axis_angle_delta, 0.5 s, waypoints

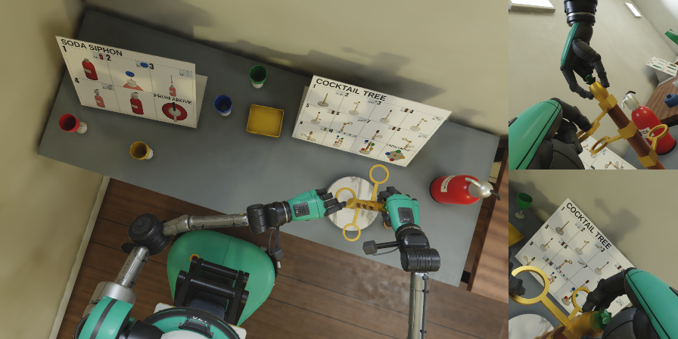R 537 -379 361, 1 0 -100, 97 26 1, 23, tips 11 28 124, 25 64 125, 7 67 124, -10 43 56, -22 42 51. L 502 -259 292, 35 -61 -71, -36 61 -71, 40, tips 15 -9 124, 15 -85 125, 7 -44 74, -10 -40 66, -21 -39 59. Base. Camera 469 -32 1414, 6 1 -100, 29 -96 1

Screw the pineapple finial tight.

right position: 0.0 -0.1 0.0; rotation: 0.00 0.00 -1.00 6.9; gripper: 0.7; thumb: 1.6 3.5 -1.5; index: -0.3 -1.3 -0.5; middle: -0.2 -1.9 -0.8; ring: 0.0 0.0 0.0; little: 0.1 -0.1 0.1
left position: -0.1 0.0 0.0; rotation: 0.10 -0.73 -0.67 0.2; gripper: 3.8; thumb: 0.0 0.0 0.0; index: 0.1 0.5 0.0; middle: 0.0 0.1 -0.1; ring: 0.0 0.0 -0.1; little: 0.0 0.0 0.0
base: 0.0 0.0 0.0
